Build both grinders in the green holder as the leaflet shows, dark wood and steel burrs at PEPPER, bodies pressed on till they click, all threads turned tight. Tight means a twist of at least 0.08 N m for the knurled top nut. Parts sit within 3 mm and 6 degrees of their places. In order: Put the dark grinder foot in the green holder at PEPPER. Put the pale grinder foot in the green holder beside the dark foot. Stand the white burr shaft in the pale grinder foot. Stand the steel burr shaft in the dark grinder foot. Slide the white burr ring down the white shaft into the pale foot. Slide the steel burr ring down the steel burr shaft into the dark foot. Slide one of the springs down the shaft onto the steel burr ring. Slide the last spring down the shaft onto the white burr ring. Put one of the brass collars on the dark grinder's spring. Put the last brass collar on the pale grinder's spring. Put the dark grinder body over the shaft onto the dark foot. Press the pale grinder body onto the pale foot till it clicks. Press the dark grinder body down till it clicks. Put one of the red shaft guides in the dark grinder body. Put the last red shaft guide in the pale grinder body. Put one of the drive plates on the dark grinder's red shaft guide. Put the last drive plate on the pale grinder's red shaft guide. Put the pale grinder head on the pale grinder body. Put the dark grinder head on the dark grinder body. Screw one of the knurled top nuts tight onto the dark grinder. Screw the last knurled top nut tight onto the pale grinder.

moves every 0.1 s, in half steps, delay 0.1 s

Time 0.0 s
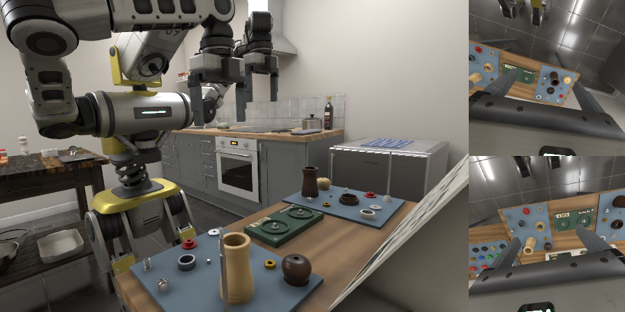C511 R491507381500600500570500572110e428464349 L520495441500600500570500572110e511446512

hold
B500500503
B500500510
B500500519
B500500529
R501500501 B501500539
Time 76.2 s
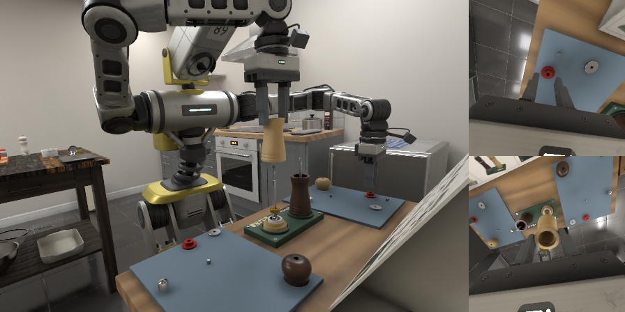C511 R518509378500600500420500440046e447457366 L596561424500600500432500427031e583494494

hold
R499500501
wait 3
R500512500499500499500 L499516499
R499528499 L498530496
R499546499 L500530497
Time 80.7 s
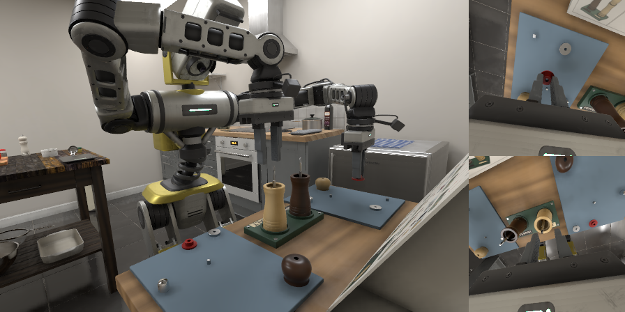C511 R513527377502600499420501440031e441462359 L579548414501600500431501427016e583488485

R447506486 L415448459
R460516490 L415448457e488462442
R460534490 L416448458
R449550488 L416448458
R440562485 L415452457
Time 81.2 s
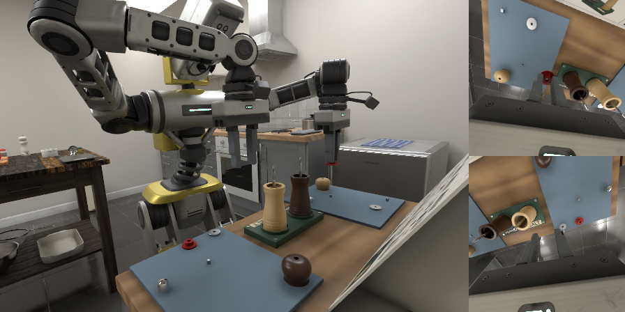C511 R499532373501600499420500441031e429465355 L555533403500600500431501427016e579478469

R434568483 L416460458
R431570483501500501500 L432478467
R433568484e444528487 L452494478
R434568486e449528491 L477502487
R437564485
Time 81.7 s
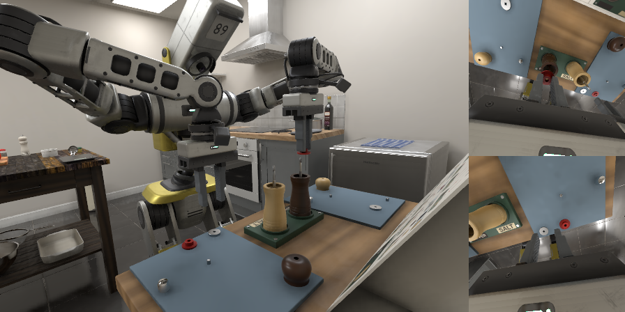C511 R481551369500600500420500440031e414473350 L537526394500600501431501427016e573474456

R451548488
R469532493 L501500501
R484516496
hold
hold
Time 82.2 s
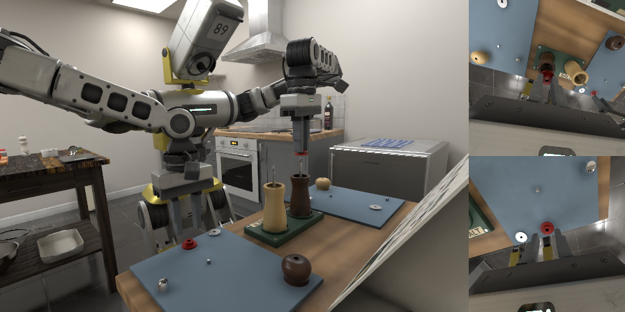C511 R471560367500600500420500441031e407478350 L537527394500600500431500427016e573474456

hold
R501516499 L499508501
R503532497 L497518503
R501532499 L499528501
R501522501 L500532500
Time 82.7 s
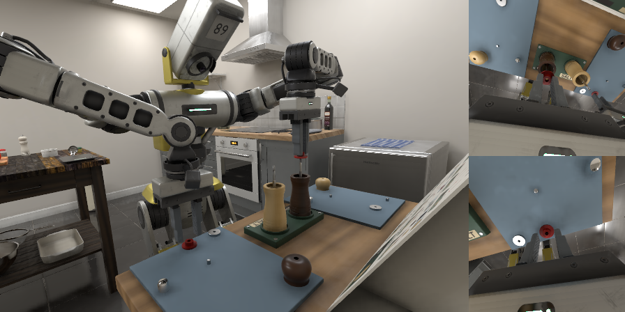C511 R472565367500600500420500441031e409480349 L537530395500600500431500427016e574475456

R500512500 L500534500
R500504500500500500481 L500536500
R500500500 L500532500e501506499
L500526500
L500522500
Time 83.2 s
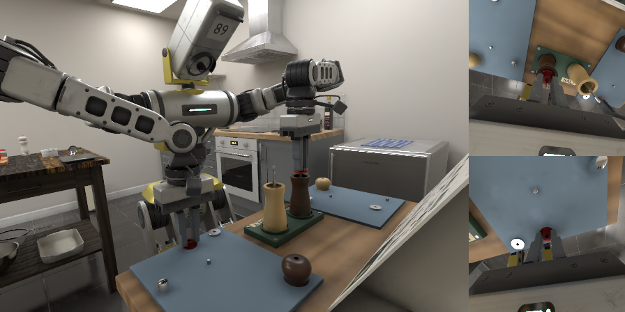C511 R472567367500600500420500441017e409481348 L537538395500600500431500427016e575478456

L500522500
R500500500500500500494 L500512500
L500504500500500500515
hold
hold
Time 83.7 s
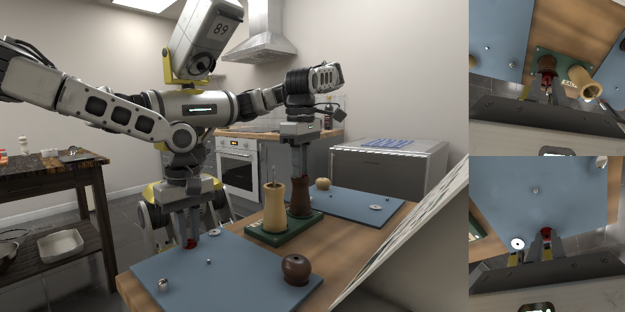C511 R472567367500600500420500440017e409481348 L537542395500600500431500427031e575479455

hold
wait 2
R503480500500498500500 L500478500
R507458501500496500500 L500454500
R524442506500488500500e512466508 L500438500
R543436512500478500500 L501436501500500500509
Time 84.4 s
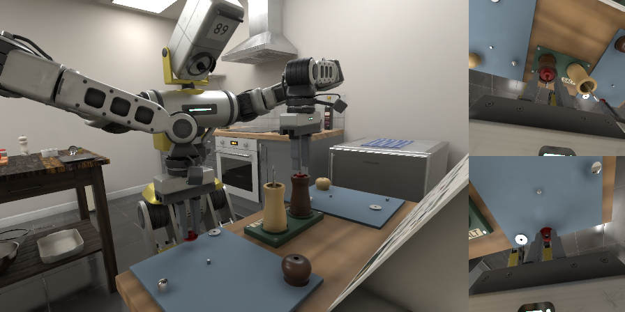C511 R474559367500600500422500437017e409477349 L537533395500600500431500427031e574476456

R560436515500472500500 L510454501
R566440517500468500500 L517476502
R569444517500466500500 L527492503
R569444517500468500500 L536502506
R569442517500468500500 L553520508
